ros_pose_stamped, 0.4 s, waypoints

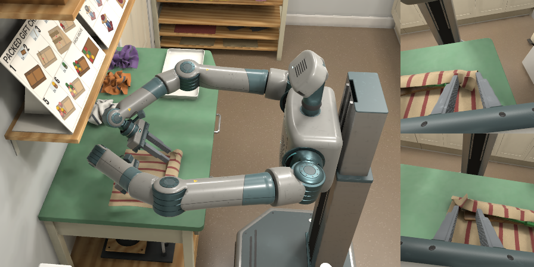R 570 -36 840, -72 0 -69, 0 100 0, 40. L 570 167 842, -72 0 -69, 0 100 0, 40. Base. Camera 289 1256 2195, 8 -72 -69, -100 -10 -2
right_pose: {position: {x: 0.5698, y: -0.0356, z: 0.8396}, orientation: {x: -0.001, y: -0.920, z: -0.001, w: 0.392}}
right_gripper: {position: 0.0401}
left_pose: {position: {x: 0.5696, y: 0.1674, z: 0.8421}, orientation: {x: -0.002, y: -0.920, z: -0.001, w: 0.393}}
left_gripper: {position: 0.0403}
base: {forward: 0.0000, left: 0.0000, turn_left: 0.000}

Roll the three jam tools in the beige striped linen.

right_pose: {position: {x: 0.5891, y: -0.0398, z: 0.8514}, orientation: {x: 0.000, y: -0.942, z: -0.003, w: 0.337}}
right_gripper: {position: 0.0361}
left_pose: {position: {x: 0.5890, y: 0.1700, z: 0.8514}, orientation: {x: -0.001, y: -0.942, z: -0.003, w: 0.336}}
left_gripper: {position: 0.0363}
base: {forward: -0.0001, left: 0.0002, turn_left: 0.000}
